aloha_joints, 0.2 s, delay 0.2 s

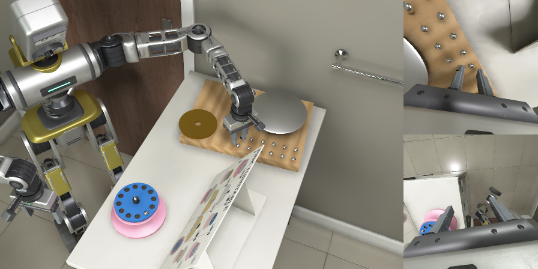R joints 127 42 -125 102 -65 78 96, 443 -210 173, 0 0 -100, -74 -68 0, 82. L joints 100 69 -106 78 95 -84 5, 463 468 80, 1 0 -100, -6 -100 0, 28. Torso joints 408. Base. Camera 1226 -179 1307, -53 34 -77, 55 84 -1
[1.737, 1.199, -1.845, 1.363, 1.659, -1.460, 0.090, 0.26, 2.221, 0.740, -2.176, 1.775, -1.132, 1.363, 1.672, 0.75, 0.408, 0.000, 0.000, 0.000]

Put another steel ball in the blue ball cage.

[1.686, 1.191, -1.850, 1.354, 1.654, -1.406, 0.090, 0.26, 2.221, 0.740, -2.176, 1.774, -1.132, 1.363, 1.672, 0.75, 0.408, 0.000, 0.000, 0.000]
